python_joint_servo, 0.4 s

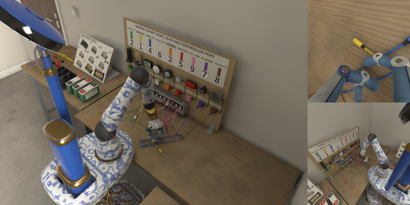R joints 19 33 21 132 -63 50 -16, 353 -129 43, -16 -52 -84, 25 80 -55, 29, tips 0 28 102, 16 10 133, -17 9 132. Torso joints 525. Base. Camera -415 -755 1236, 56 50 -66, 67 -74 1
arm.servo_j([0.325, 0.581, 0.368, 2.305, -1.094, 0.872, -0.287])
arm.gripper.move(0.029)
arm.move_thumb(0.000, 0.028, 0.102)
arm.move_index(0.016, 0.010, 0.133)
arm.move_middle(-0.017, 0.009, 0.132)
torso.move(0.525)
base.move(0.000, 0.000, 0.000)

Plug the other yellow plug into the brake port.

arm.servo_j([0.344, 0.599, 0.294, 2.395, -1.236, 0.782, -0.187])
arm.gripper.move(0.028)
arm.move_index(0.017, 0.009, 0.132)
arm.move_middle(-0.017, 0.010, 0.132)
